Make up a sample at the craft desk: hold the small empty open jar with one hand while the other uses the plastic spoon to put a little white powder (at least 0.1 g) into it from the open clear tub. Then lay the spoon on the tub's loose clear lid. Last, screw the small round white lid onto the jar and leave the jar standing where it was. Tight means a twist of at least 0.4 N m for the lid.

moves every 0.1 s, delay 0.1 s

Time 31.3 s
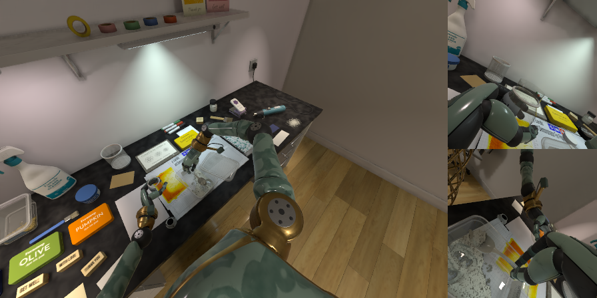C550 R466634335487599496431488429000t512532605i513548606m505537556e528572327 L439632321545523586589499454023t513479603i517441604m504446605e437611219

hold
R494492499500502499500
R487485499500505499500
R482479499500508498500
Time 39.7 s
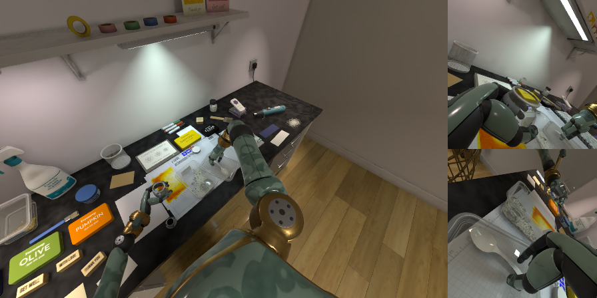C550 R492650357496600509419502441013t512522605i513557605m505537561e515573326 L447631314577519560561503421023t513479603i517441604m504446605e438614216

R499484498500502500500
R496481500500507500500
R493480503499513500500e502486500
R490482505499517501500
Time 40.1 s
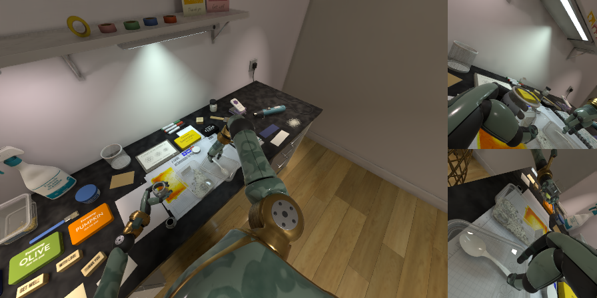C550 R490643358496600509415502447011t512523605i513556605m505537562e514568326 L447631314577519560561503421023t513479603i517441604m504446605e438614216

R489485506499518501500
R489486506499517501500
R491488505499515501500
R495492502499509500500
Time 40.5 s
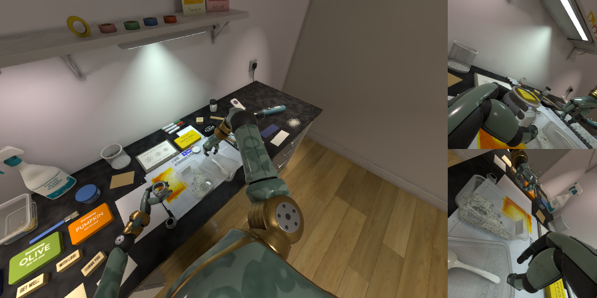C550 R486637362497600508404500471011t512523605i513556605m505537562e515561325 L447631314577519560561503421023t513479603i517441604m504446605e438614216

hold
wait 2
Rt500499500i500502500m500500501
Rt500492502i500510502m500500508
Rt500481501i501520501m499511528
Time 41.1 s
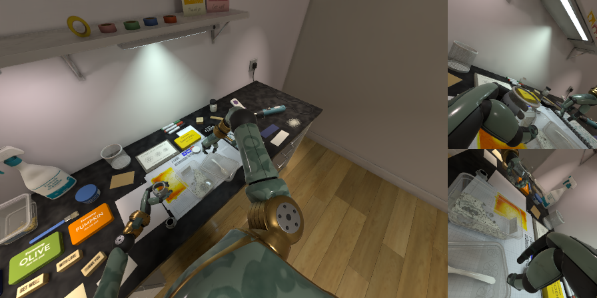C550 R485636363498600507403500476012t512523605i513557605m505537562e514560325 L447631314577519560561503421023t513479603i517441604m504446605e438614216

Rt500472499i504527499m498535540
Rt500474497i503522497m498547534
Ri504515497m499540517
Rm500526503
